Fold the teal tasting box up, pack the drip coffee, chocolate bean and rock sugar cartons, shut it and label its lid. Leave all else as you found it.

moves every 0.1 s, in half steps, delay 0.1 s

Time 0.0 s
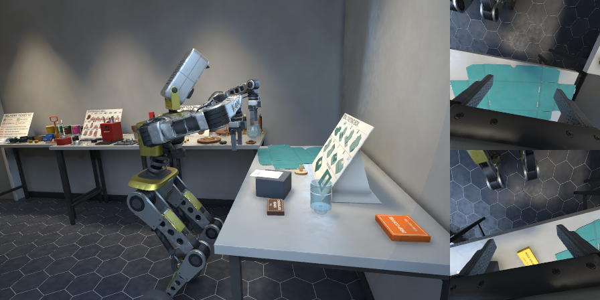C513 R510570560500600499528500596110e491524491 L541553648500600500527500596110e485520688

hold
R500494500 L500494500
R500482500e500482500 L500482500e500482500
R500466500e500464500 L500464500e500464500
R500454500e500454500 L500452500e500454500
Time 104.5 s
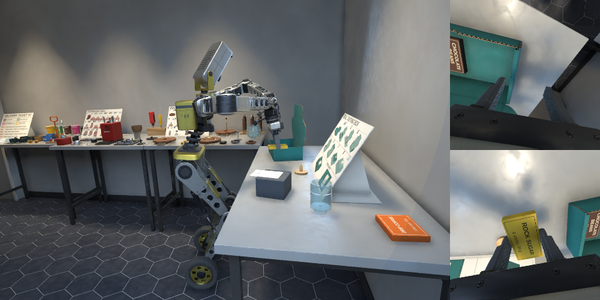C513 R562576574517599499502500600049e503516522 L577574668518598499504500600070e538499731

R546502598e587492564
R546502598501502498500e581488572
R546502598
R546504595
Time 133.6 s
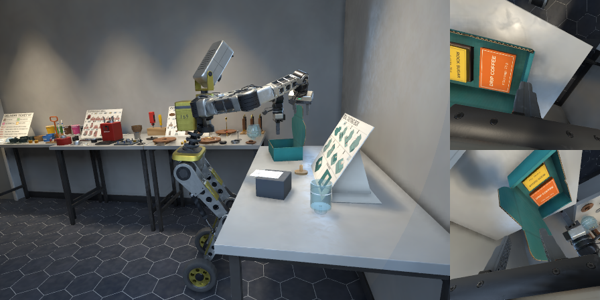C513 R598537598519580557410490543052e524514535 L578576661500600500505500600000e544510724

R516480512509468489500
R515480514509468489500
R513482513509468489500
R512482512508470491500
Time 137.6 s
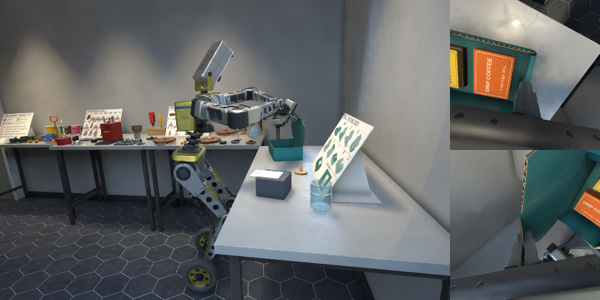C513 R595544614565534568452588502002e512531523 L579584661501600500504500600000e545514723

R498510499497500466500
R500512500498500464500
R500512500498498464500 L499516502
R500510500497498466500
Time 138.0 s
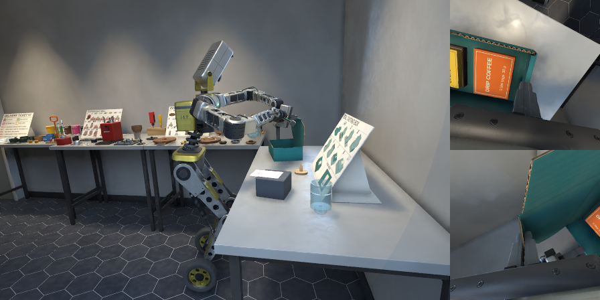C513 R594545614572515568478598501002e507541522 L579584661501600499504500600000e545514723

R500510500497498466500
R502512501498498464500
R502512501498500464500
R502510501497500466500
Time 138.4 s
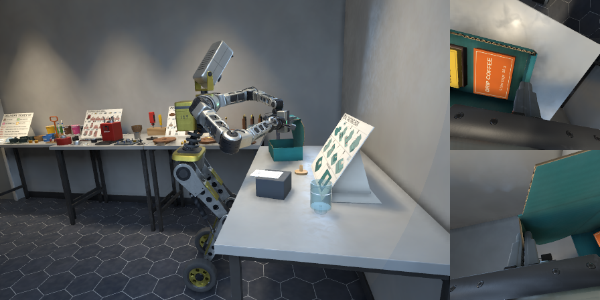C513 R593546614574496568506600500002e502556525 L579584661501600500504500600000e545514723

R503510499498500468532
R504508500498500480500
hold
hold
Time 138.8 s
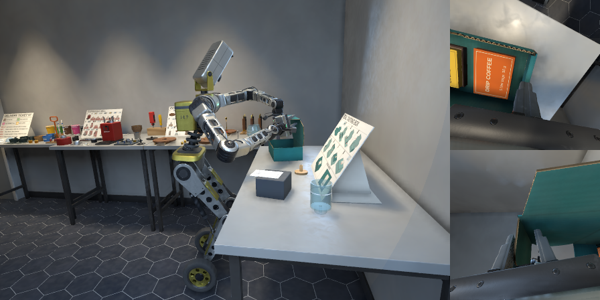C513 R592547614571482568525597499034e498566531 L579584661501600500504500600000e545514723

hold
hold
R491506488500500504500
R478506475501500510504 L499514502
R460504457502500515500 L499500502
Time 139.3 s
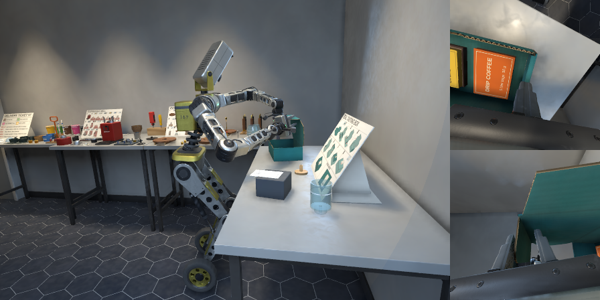C513 R591548612572484568523597499034e497566529 L579584661501600499504501600000e545514723

R450504447501500522503 L500482504502500501510
R458504449501502526500 L500458507498506499507
R476500458499502529500 L500444512498514496500
R500498469498504534500 L501452522495522492508
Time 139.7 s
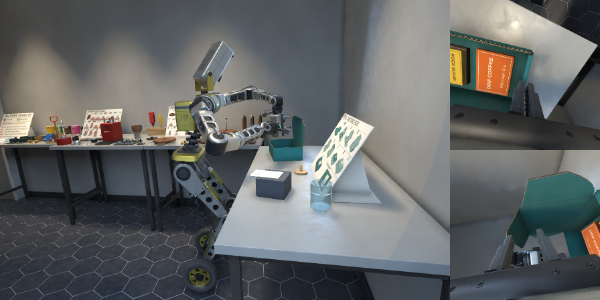C513 R582549602574496567506600499041e487556519 L579578662501600499508501600004e544512724

R514498476499506537504e519414476 L505462526493530491516e479484539
R519500481497506536500e523422486 L506470529493534489500e476490539
R519502481496504537500e521430492 L507472527493534489507e475494538
R517502483496504537500e521442496 L511472525493534489500e477498535
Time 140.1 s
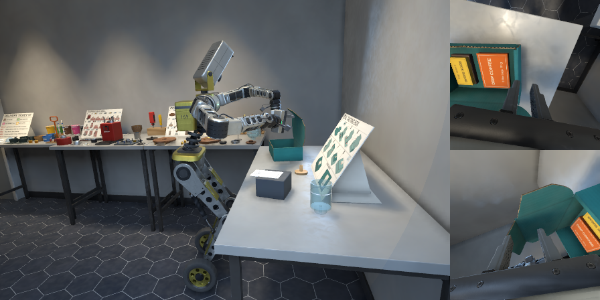C513 R585548596575518564479598498045e490538513 L579570668508599493530504595027e539509732

R516500484498506538503e521456501 L512472523492536490507e479502532
R514500485498506538500 L513472522492536490500e477500531
R513500487499504537500 L512472519493534489507
R513500487499504537500 L513472517493534489500
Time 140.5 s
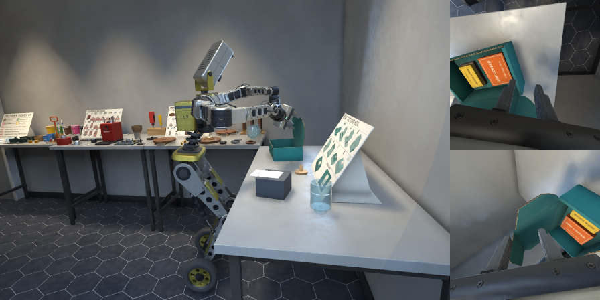C513 R589549592569540560452587497048e494528513 L582563673513598484555506583041e534509740

R512498488497504536500 L513472517493534489506
R510498487497506536500 L514474515493534489500
R510500487498506538503 L514474515493536489503
R509500489498506538500 L517474515492536490500
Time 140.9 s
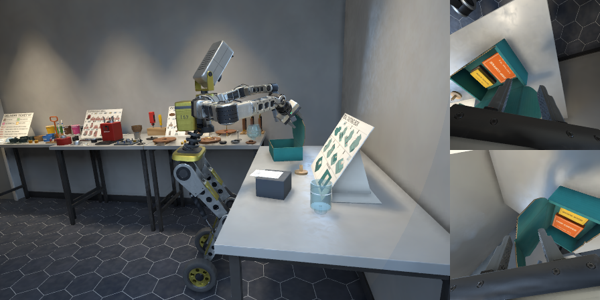C513 R591548590557559557429571498048e501525516 L585557676516595475575504566050e530510745

R509498489497506536500 L518476513492534490500
R509498489497506536500e538476523 L519478511493534489500e498504503
R509500489497504536500 L518478509493534489500e499502502
R509500489496504537500 L522480506493534489500e500502500
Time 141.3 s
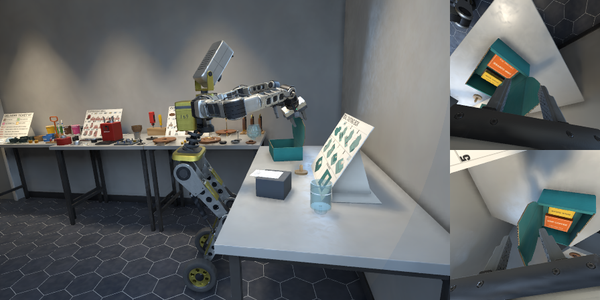C513 R593548587540574554412548500051e509521521 L589552679516592465590501543050e528511747

R508500491496506537500 L526484504493534489500
R508500491497506536500 L526488499493536489500
R505500491498506531500 L525492494493536489500
R504500493498504522500 L527494490493534489500
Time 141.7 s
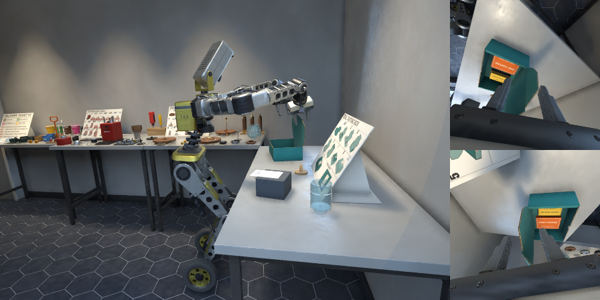C513 R595548585520584551403522503051e518517528 L594548680513589456598495518050e529512746

R502500497500502516500 L524496491495530490500
L517500491495522492500
L511502493496514495500
hold
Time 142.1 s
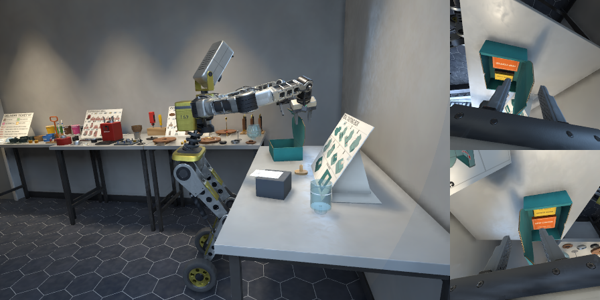C513 R595548584513586550401512504051e522516532 L599548678509586450599489498050e533514742

L501500498500502500500
hold
hold
R509526512500500507495 L509524485500500507495
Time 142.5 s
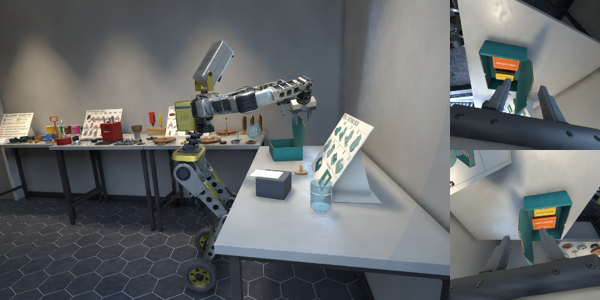C513 R595548584513586550401512504051e522516532 L599548677508586450599488496050e534514741

R519552527501502514500 L517550468502502513500
R523564532500502516495e535516542 L524564461501502514495e538516453
R520556528501502514500e532514540 L522556464501500514500e532514451
R510532518501502510494 L511532478499500509495
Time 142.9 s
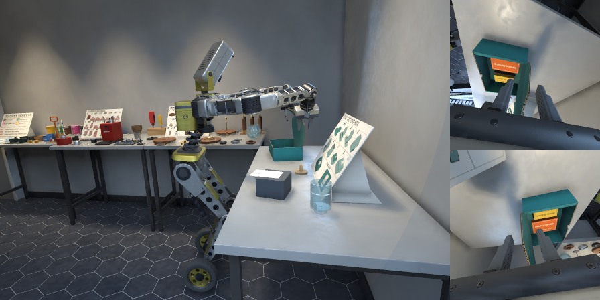C513 R599558590505587550400503505042e527518538 L603558671500587450600497495041e539517735

L502512492
hold
R500500500499500497495 L500500500500500500495
L502500501
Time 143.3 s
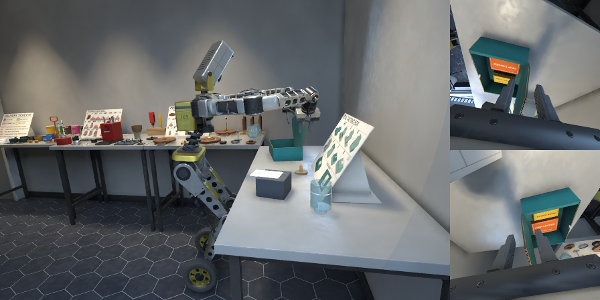C513 R600561591502586550400500505031e530520542 L604561669497586450600500495031e542518731

R500500500500500500495 L500500500500500500495
hold
R500500500500500500495 L500500500500500500495
hold
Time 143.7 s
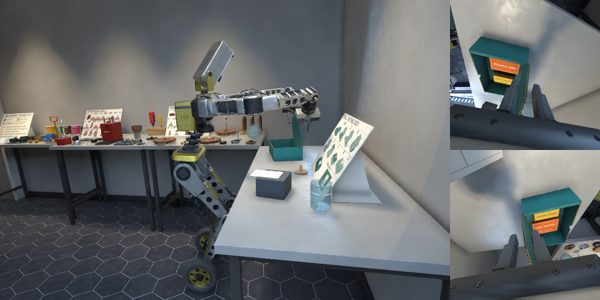C513 R600561591503587550400500506021e530520542 L604561669497586450600500495021e542518731

R500500500500500500495 L500500500500500500495
hold
R500500500500500500495 L500500500500500500495
hold
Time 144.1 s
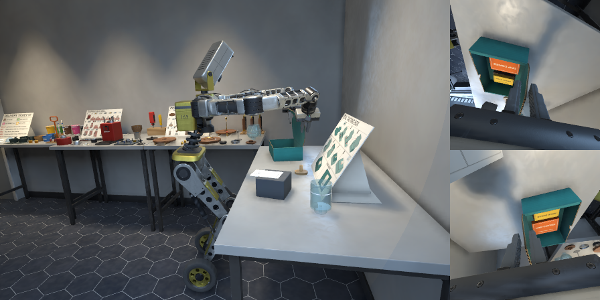C513 R600561591503587550400500506011e530520542 L604561669497586450600500495011e542518731

R500500500500500500497 L500500500500500500497
hold
R500500500500500500497 L500500500500500500497
hold
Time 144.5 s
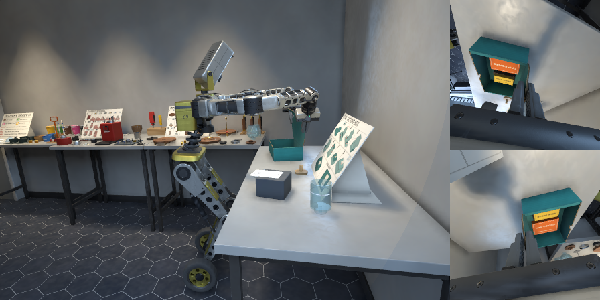C513 R600561591503587550400500506002e530520542 L604561669497586450600500495002e542518731

R498500499500502500500 L497500501501498498500
R490502501500514496500 L490500501501484494500
R480502502500528488500 L481502500499470490500
R475504503501536487500 L474502501498466487504
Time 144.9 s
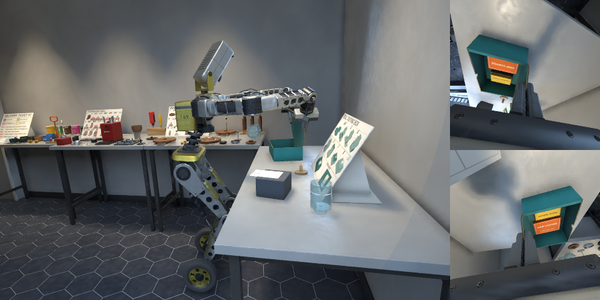C513 R598561591509586550401503513002e528520539 L602561669504586450600497503002e540518733

R475504503500536488500 L475504499497464489500
R478504505502536492500 L479504497496464491500
R483504506504538493500 L481504496494462494500
R484504507505538496500 L483504494495462497500e478486522
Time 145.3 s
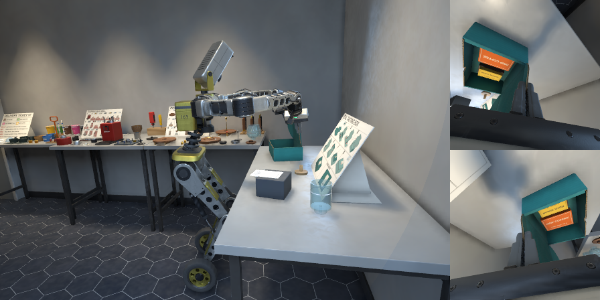C513 R593562592530584545409511540002e518520528 L597562669525584452595489530002e532518744

R484504507505538496500e480484486 L483504494495462497500
R485504510505538496500e482486487 L484504492495462497500
R485504510505538496500e491490495 L485504491494462499500
R487504511507538497500e495492497 L485504491494462499500
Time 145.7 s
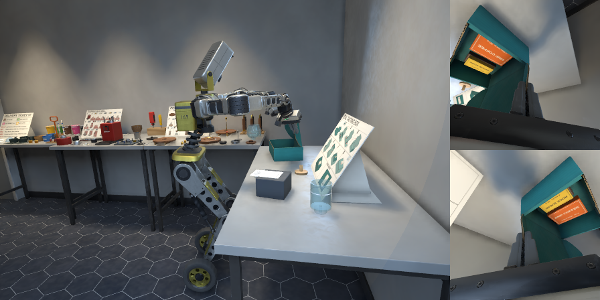C513 R589562594546580538425513565002e513518524 L593562667542581458581487557002e528515748

R487504511507538497500e500498500 L485504491494464499500
R488506512507538497500 L486504489492464498500
R488506512507538497500 L487506487493462496500
R490506513507538497500 L487504487492462498500
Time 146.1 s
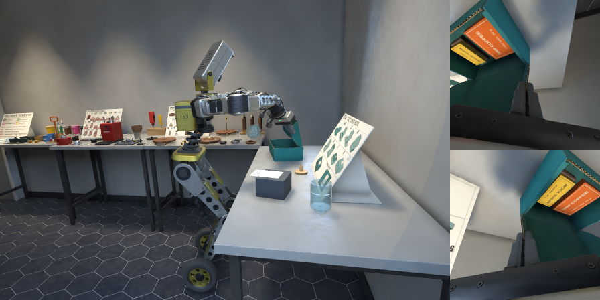C513 R587563597558577527447511584002e512517523 L590563665555577468562489578002e528515748

R490506513507536497500 L487504487492464498500
R490506513508536495500 L489506487490464497500
R491506515509538493500 L490506485491464495500
R491506515509538493500 L489506487490464494500
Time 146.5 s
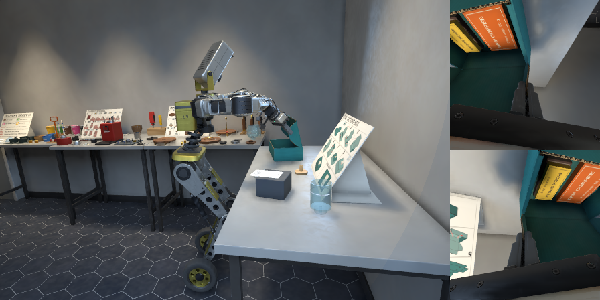C513 R584564600567573513473507596002e516519526 L587564662565573480537492593002e532516743

R492506516509536493500 L489506487489464496500
R493508515510534492500 L492508486490464494500
R493508515509534489500e533510534 L492508486489466491500
R491512511507528485500 L488512488489472487500
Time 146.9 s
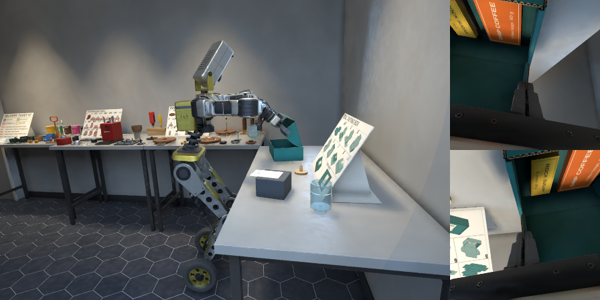C513 R583565603574568499500501600002e523522533 L586565659573568494510498599002e539519735

R488518509505520480500 L486518492491480480500
R484524504502512473500 L483524497493490473500
R480528502499504467500 L481528500496496467500
R480530502497502466500e504540512 L480530502497498466500e509538482
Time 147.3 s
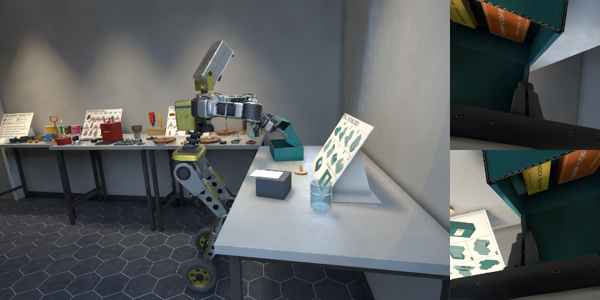C513 R580569605585552491513496599002e527527538 L583569658585552500498504600002e543525728

R483532501497502466500e507540516 L483532501497500466500e506538478
R486532501496500465500e503546518 L485532502498500464500e507544474
R486530501496500467500e503544518 L486530501499500467500
R491520499498500480500 L491520499498500480500
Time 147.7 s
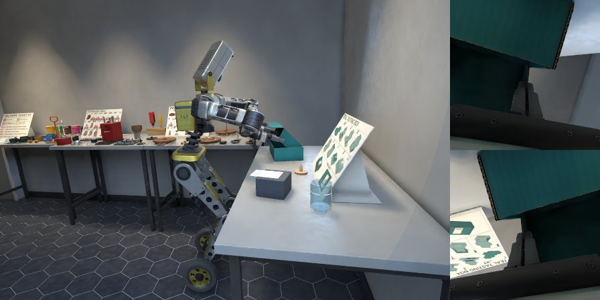C513 R576576605596526491511494599002e528537541 L579576658596526499499506600002e545534724

hold
hold
hold
R500500500502502501522
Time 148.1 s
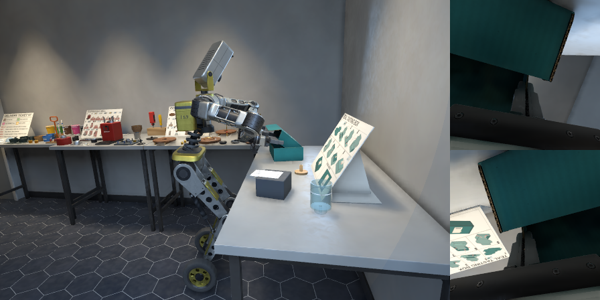C513 R575577605597520491511494599002e528540543 L578577658598520499500507600002e545538721

hold
hold
R500500500
R497500501
R478494501497498501500
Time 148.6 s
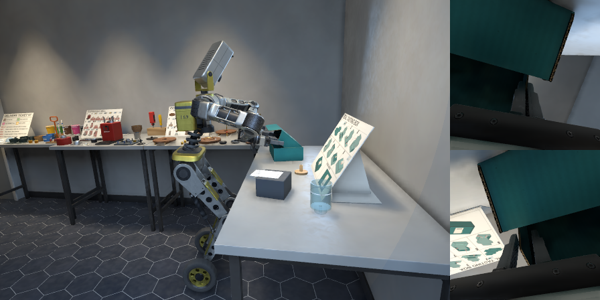C513 R575577605597521490511493599024e528541543 L578577658598521499500507600002e545538721

R458488500495494501500
R449486500495488501500
R454488498496480500500
R474494496497472498500e461486449
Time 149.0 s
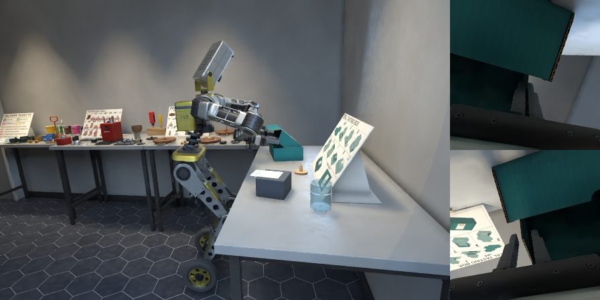C513 R567575605597522494507496600024e527540541 L578577658598521499500507600002e545538721

R494498494496466495500e447480436
R502502492499464495500e435480433
R502502492499464495500e424488436
R501502494499464495500e416494438
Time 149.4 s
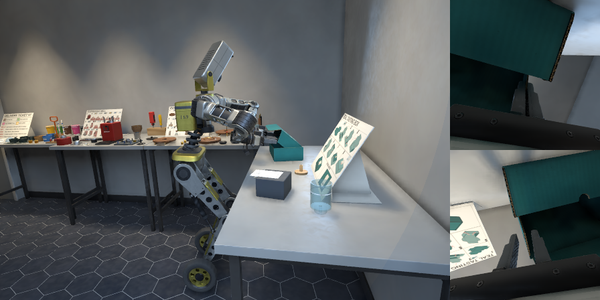C513 R564575604597519517483499598024e516537528 L578577658598521499500507600002e545537721

R500502493499464495500e416492445
R500498488494466499500
R502492485490468505503
R504484481485474514500
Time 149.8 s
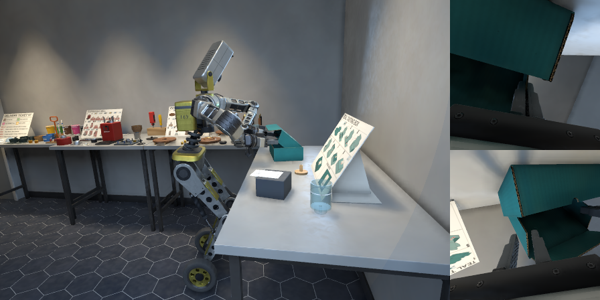C513 R564575602589517542457503590024e500534516 L578577658598521499500507600002e545537721

R503480479480478521500
R502478480479480520500e458456484
R501478482480482518505e468460490 Le500500500
R500478484483484517500e484452500
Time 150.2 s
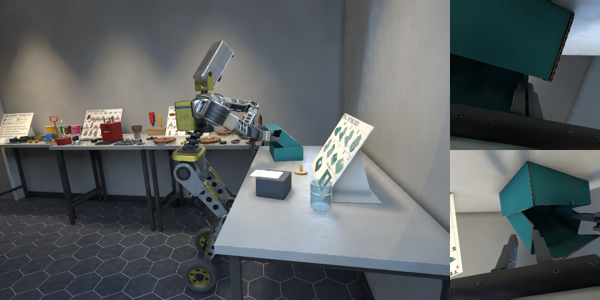C513 R565571597578534553442508581027e489523511 L578577658598521499500507600002e545537721

R501482487486486515500e495448504
R501484487486486515500e500440507
R502484485486488512500e500444507
R502486485489490510500e495464504
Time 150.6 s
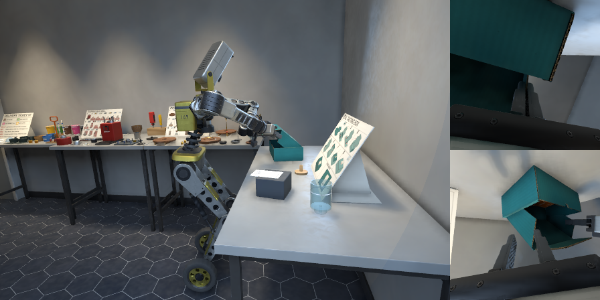C513 R565566594567549556432510572032e486512511 L578577658598521499500507600002e545538721

R500490488489492510503e495482501
R501490491490492508500e498488503
R500490493492492509500e500486504
R500488488488490512500e499488502
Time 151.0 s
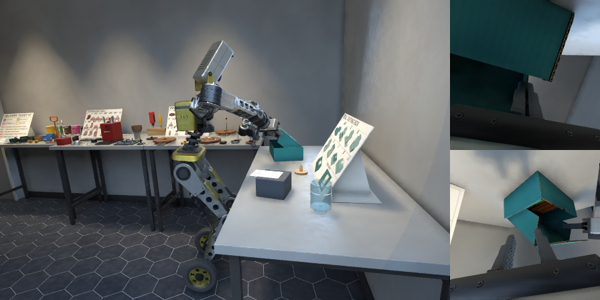C513 R566563591560557556426511567035e485506512 L578577658598521499500507600002e545537721

R500482481484484516500e500496500
R499476478481480519504e506500501
R499474478480480521500e514500504
R501474482478478522503e528496508
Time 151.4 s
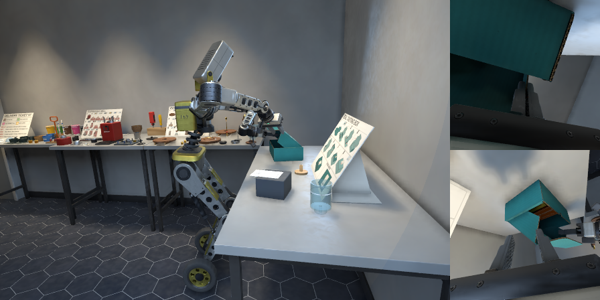C513 R566559587547570554419509558039e486505513 L578577658598521499500507600002e545537721

R507476497478478522500e550482521
R515482518478480522505e568466534
R521486538477480519500e583456552
R526488550477480519505e588452567
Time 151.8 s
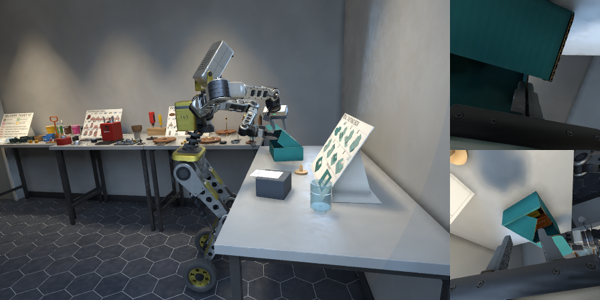C513 R567554587526584547410504543047e496501517 L578577658598521499500507600002e545537721

R528488554476480521500
R527488556478480522504
R527488556479480520500
R527488556477480519506
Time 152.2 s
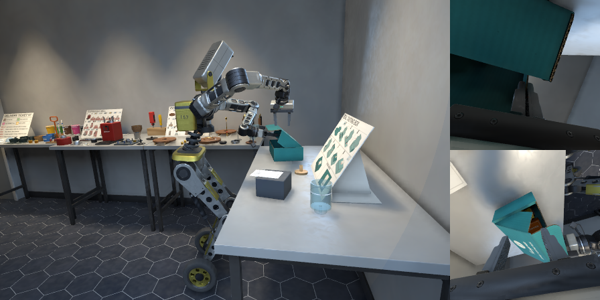C513 R573551599505594534404496528056e515492534 L578577658598520499500507600002e545538721

R520492561477480519500e565486606
R510500569479480520507e557494611
R497510580479480520500e551506612
R487516583481480519504e544516610
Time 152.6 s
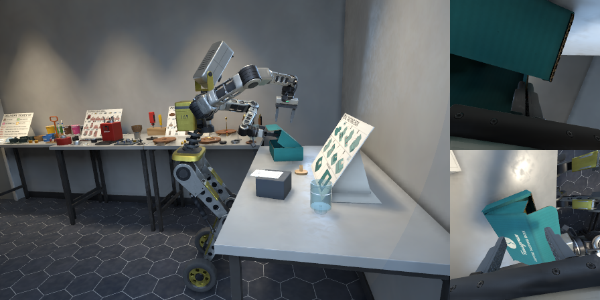C513 R577550612487598516402484514069e529490557 L578577658598520499500507600002e545538721

R487516569485484517500e529518592
R491512546489490510500
R494506522495496504500
hold
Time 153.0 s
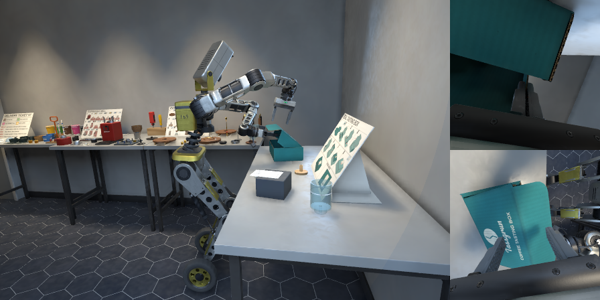C513 R574553627474596502404474505073e536493577 L578577658598521499500507600002e545537721

hold
hold
R496520500499500497500 L500502500500500500490
R489540498499500495500 L500502500500500500522
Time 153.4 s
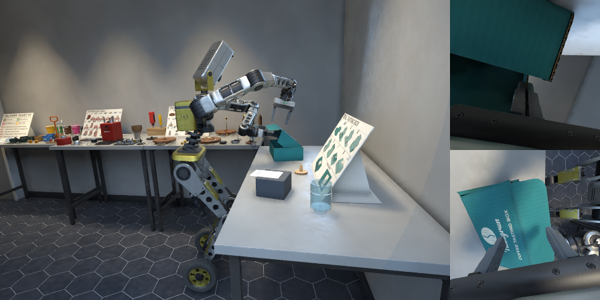C513 R574553628473596502404473505073e536494578 L578577658598521499500507600002e545537721

R487550499500500496500
R487544499500502496500
R491528499e500502493 L500498500
Re497496501 L497498501
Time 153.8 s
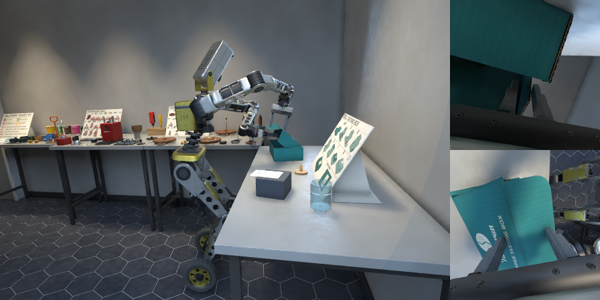C513 R571562628477597502403477506073e536495574 L578577658598521499500507600024e545538721

R498506499 L480492502503502502500
L463488508505504503500e492508516
R500502500 L459486526505504503500e477518542
L469488547503504502497e463514566
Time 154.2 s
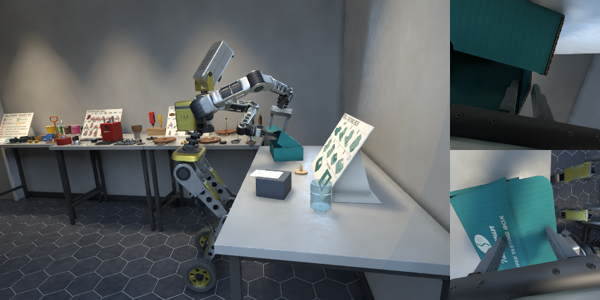C513 R571563628477597502403477506073e536495574 L573576658598522498501505600024e544538723

L495494551499506506500e458488582
L518502544493508515500
L525506524491512523500
L522506506488514528494
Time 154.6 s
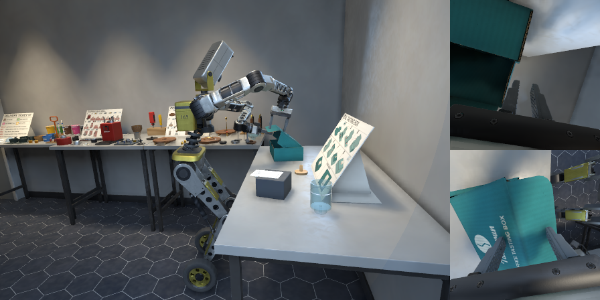C513 R571563628477597502403477506073e536495574 L571575668596528493506506600021e535537739

L519506500486514531500
L518508497485514533497
L518508497485516533500
L518506497484516530497e470464526
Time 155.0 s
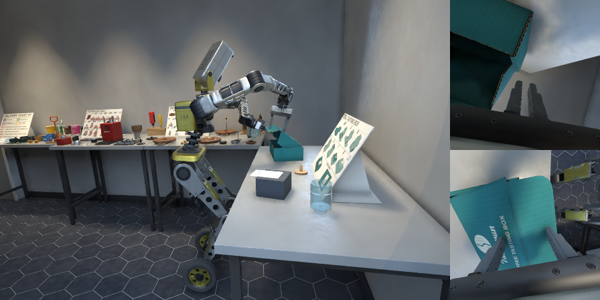C513 R571563628477597502403477506073e536495574 L576576669586547479513518597012e527528749

L515504498484514530500
L515506498486516531500
L515506498486516531500
L515504498486514531500
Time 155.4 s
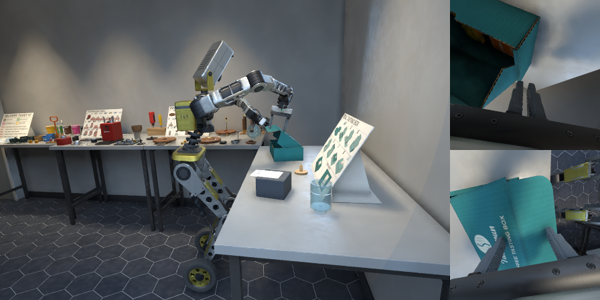C513 R571563628477597502403477506073e536495574 L580578669570562464518533593009e521522754

L515504498486514531500
L514504497486516531491
L512506491485514528500
L512510484487512525500e523496481
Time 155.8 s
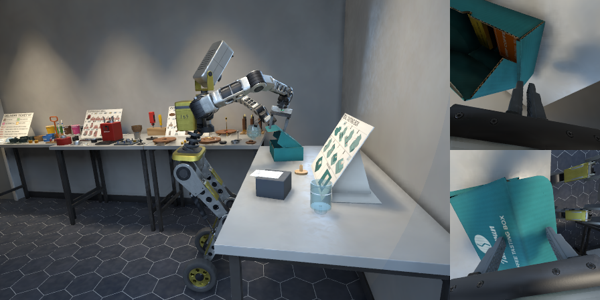C513 R571563628477597501403477506073e536495574 L583578668549571450519547586004e521515754

L507518474492508516500
L500526469497504510500
L497532477
R500502500499500497496 L498534492
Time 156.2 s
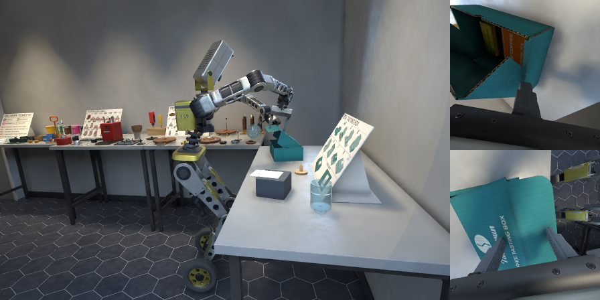C513 R571563628477597502403477506073e536495574 L585582663536573442518555581000e526515749

R503506499499500486500 L498524499
R503512499498500473495
R505514499497500466500
R507512500498500464495
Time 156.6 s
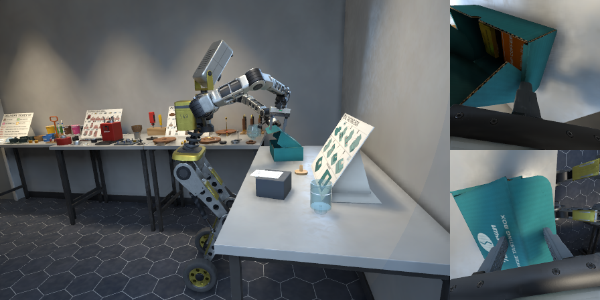C513 R571565628488599501401488506065e535492572 L585584662537572441518557580000e527517749

R508512498498500464500
R510512499497500463494e476462504
R510514499496500465500e476460516
R510512499496500465494
